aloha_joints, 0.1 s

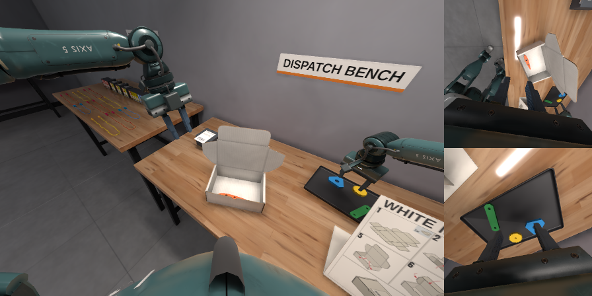R joints 97 64 -123 78 -94 63 -104, 492 -506 904, 9 -18 -98, 86 51 -2, 65. L joints 119 36 -109 91 -56 81 -89, 474 127 1143, -6 -22 -97, 66 -74 13, 33. Torso joints 447. Base. Head 1 40. Camera 114 2 1385, 76 2 -64, 2 -100 0
[2.078, 0.623, -1.903, 1.584, -0.974, 1.412, -1.550, 0.30, 1.695, 1.118, -2.139, 1.360, -1.632, 1.096, -1.817, 0.59, 0.447, 0.000, 0.000, 0.000, 0.022, 0.700]

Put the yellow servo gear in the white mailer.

[2.078, 0.622, -1.904, 1.583, -0.974, 1.413, -1.550, 0.30, 1.613, 1.112, -2.111, 1.178, -1.577, 0.997, -2.122, 0.63, 0.447, 0.000, 0.000, 0.000, 0.020, 0.699]
